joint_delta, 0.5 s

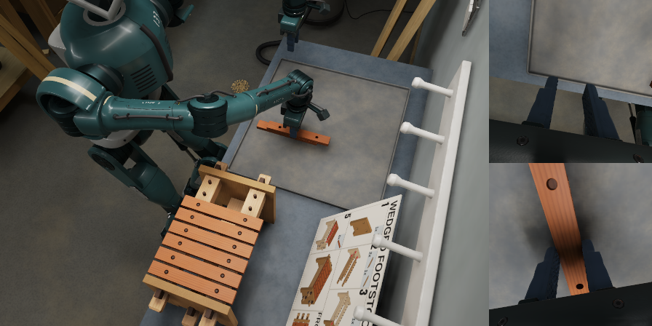R joints 91 -14 -118 55 108 -68 65, 484 107 857, 0 0 -100, -1 -100 0, 27. L joints 86 70 -80 114 91 -97 43, 401 322 997, 0 1 -100, -3 -100 -1, 30. Torso joints 402. Base. Camera 663 -594 1863, -24 46 -86, 93 37 -7

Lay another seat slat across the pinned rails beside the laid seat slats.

R573551519588525480520473 L497499502500499500500500 B500500500
